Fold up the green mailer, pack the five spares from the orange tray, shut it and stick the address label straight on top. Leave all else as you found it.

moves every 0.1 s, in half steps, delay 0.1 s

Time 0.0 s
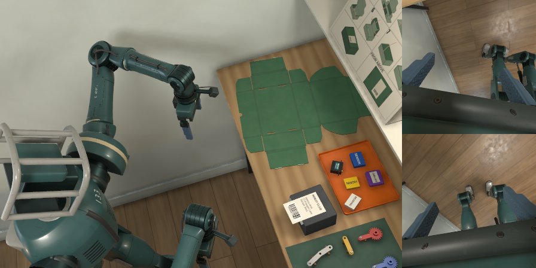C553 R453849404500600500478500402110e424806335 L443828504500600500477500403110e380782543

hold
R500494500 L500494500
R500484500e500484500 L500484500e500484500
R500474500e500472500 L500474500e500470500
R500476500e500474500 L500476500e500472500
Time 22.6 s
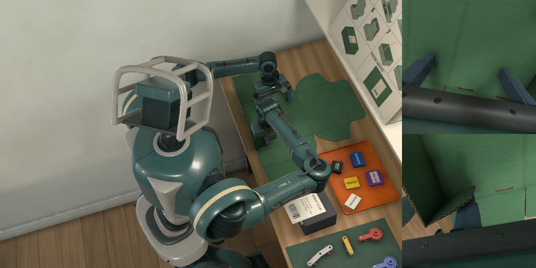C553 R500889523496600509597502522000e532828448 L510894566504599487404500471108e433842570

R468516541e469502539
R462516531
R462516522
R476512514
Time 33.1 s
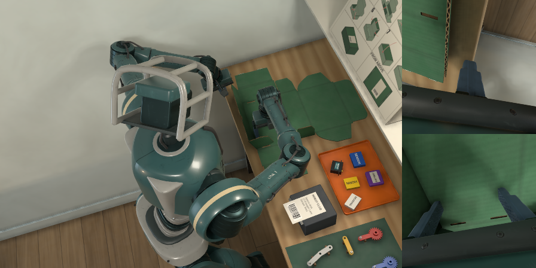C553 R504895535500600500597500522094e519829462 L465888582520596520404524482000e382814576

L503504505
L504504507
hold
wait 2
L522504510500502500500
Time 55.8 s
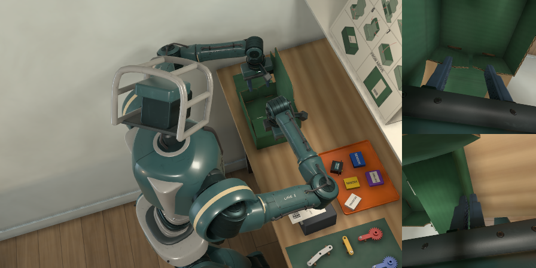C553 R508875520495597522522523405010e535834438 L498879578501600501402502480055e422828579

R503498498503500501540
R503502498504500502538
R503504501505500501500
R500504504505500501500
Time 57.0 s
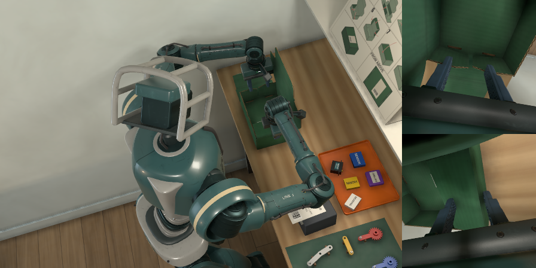C553 R507879528494596528522528407044e532836442 L498879578501600501402501480056e422828579

R506546506465502483500
R511548507478502478500
R518544508494500473500e488496519
R525536507506500466493e499496505
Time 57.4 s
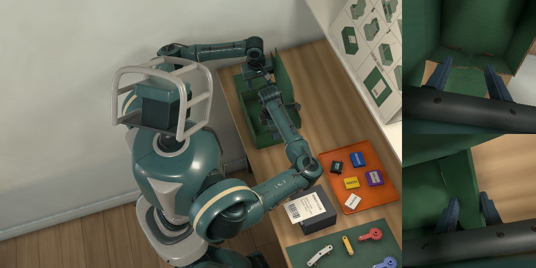C553 R508885527506600502522501403036e526832454 L498879578501600501402501480056e423828579

R530522508512500456495
R531514510512500449496
R530508508512500449500
R528502505511500455490 L492532498497500506514
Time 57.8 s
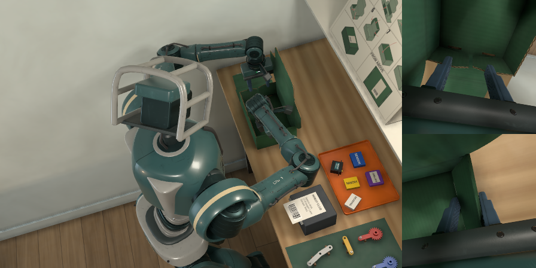C553 R512889528535593508523500403032e525831456 L498879578501600501402501480056e423828579

R521504500505502472490 L496520500
R513506495500502488488 L498506501
R512508493 L502504499496500505500
R509506492499502498490
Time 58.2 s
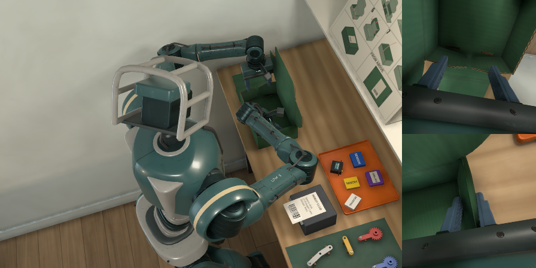C553 R515888528553583514524501403023e524831456 L497878578500600501402500480070e423827579

R506506494499502498490
R504506495499504498490
R505506497497504499491
R505506497497502499491
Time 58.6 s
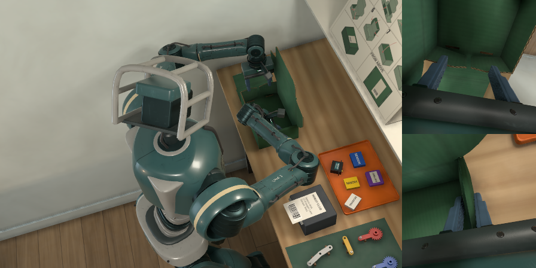C553 R516888527554583514524501403018e525831456 L498878578499600500402499480070e423827579

R503506498499502498491
R503504498499502498492 L500506500
hold
hold
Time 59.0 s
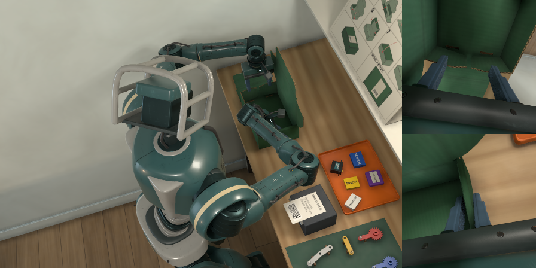C553 R516888527554583514524501403015e525831455 L498878578499600500402499480070e424827579

R503512498497502499507
R503522498
R501534495
R500542493e495512499
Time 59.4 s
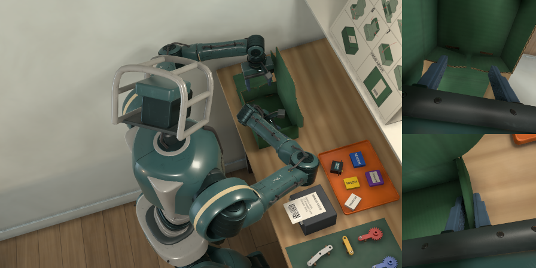C553 R516889527554583514523501403015e525831456 L498878578499600500402499480070e424827579

R498546489
R497554488 L500508500
R500550488 L497522499
L494536497499500503497
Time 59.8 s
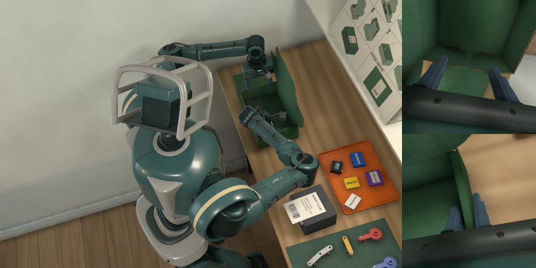C553 R515892526551585513522501403015e525833455 L498878578499600500402499480070e424827579

L492540498499500503497
R504542491499498487507 L491538496498500504497
L489538497
L489538497494500506497
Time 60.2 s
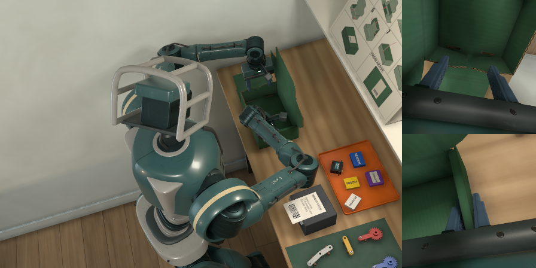C553 R515893526550586512522501402014e525833455 L498879578501600502402501480066e423828579

hold
L490538499
L490538499497500506500
hold
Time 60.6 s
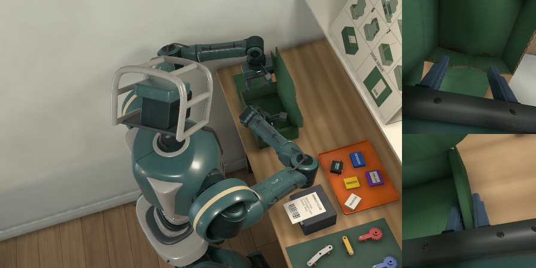C553 R515893526550586512522501402014e525833455 L498879578501600501402501480066e423828579

hold
hold
hold
hold
hold
hold
hold
hold
hold
hold
hold
hold
hold
hold
hold
hold
L490538499497500506497
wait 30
R508508498499500487510 L490540499496500505490
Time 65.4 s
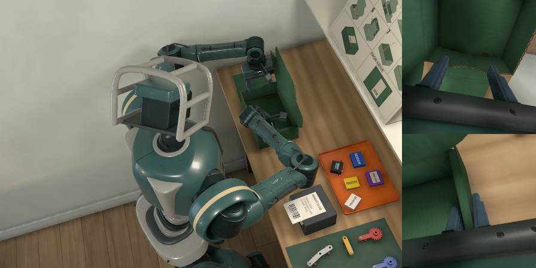C553 R515893526550586513522501403014e525833455 L498879578501600501402501481066e423828579

R509478504499500487505 L491536501496500505504
R509474508 L494520501
R505486509502498492497 L499506503
L501504502
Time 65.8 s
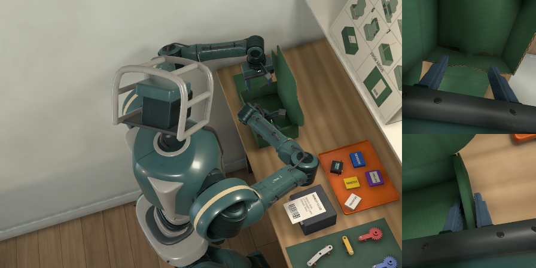C553 R516889527553584512522500403016e525832456 L498878578499600500402500481069e423828579

R502500499
hold
hold
hold
R500504500500500500484
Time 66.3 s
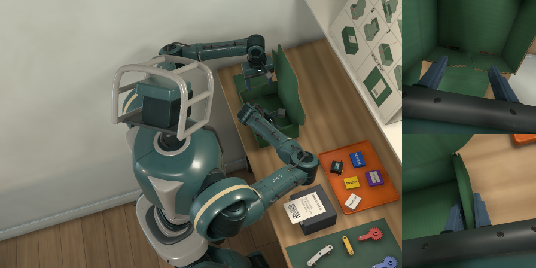C553 R516889527554583513523500403016e525831456 L498878578499600500402499481070e424827579

hold
hold
hold
hold
